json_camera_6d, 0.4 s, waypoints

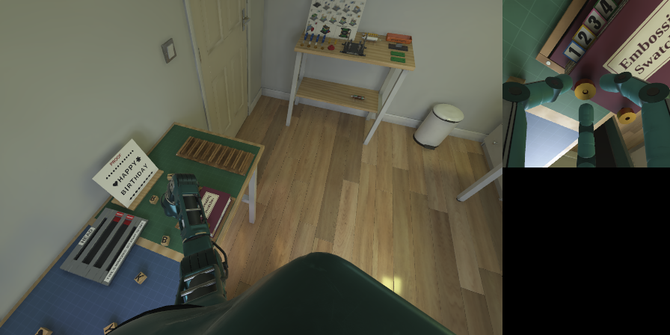R -235 192 866, 13 63 76, 98 6 -21, 35, tips 0 -26 152, 22 13 153, -22 13 153. Base. Head -52 52. Camera 870, 0 -62 -78
{"arm": {"position": [-0.235, 0.192, 0.866], "rotation": [0.178, -0.771, 0.611, 0.975, 0.056, -0.213], "gripper": 0.035, "thumb": [0.000, -0.026, 0.152], "index": [0.022, 0.013, 0.153], "middle": [-0.022, 0.013, 0.153]}, "base": [0.000, 0.000, 0.000], "head": [-0.900, 0.902]}

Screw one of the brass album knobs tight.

{"arm": {"position": [-0.235, 0.191, 0.866], "rotation": [-0.643, -0.601, 0.475, 0.759, -0.584, 0.288], "gripper": 0.028, "thumb": [0.000, -0.024, 0.152], "index": [0.020, 0.012, 0.153], "middle": [-0.021, 0.012, 0.153]}, "base": [0.000, 0.000, 0.000], "head": [-0.899, 0.902]}
